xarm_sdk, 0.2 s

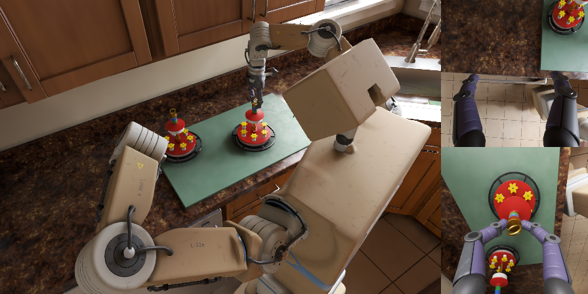R 464 -246 207, 0 0 -100, -88 47 0, 19, tips 0 -19 145, 0 17 146. L 407 351 294, 46 -8 -88, -17 -98 0, 126, tips 0 75 146, 0 -74 147. Base. Camera -127 521 917, 52 -49 -70, -72 -70 -4
right.set_servo_cartesian([464.2, -246.5, 207.0, -179.9, 0.0, -117.8])
right.set_gripper_position(129)
right.move_thumb(0.0, -18.6, 145.4)
right.move_index(0.0, 17.1, 145.7)
left.set_servo_cartesian([407.3, 350.8, 294.1, -180.0, -28.2, -10.0])
left.set_gripper_position(850)
left.move_thumb(0.0, 74.6, 146.0)
left.move_index(0.0, -74.0, 146.6)
base.move(0.0, 0.0, 0.0)

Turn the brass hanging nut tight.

right.set_servo_cartesian([464.8, -246.4, 206.2, -179.9, -0.2, -144.6])
right.set_gripper_position(29)
right.move_thumb(0.0, -12.4, 143.1)
right.move_index(0.0, 5.4, 141.4)
left.set_servo_cartesian([407.3, 351.1, 294.0, -180.1, -28.2, -10.0])
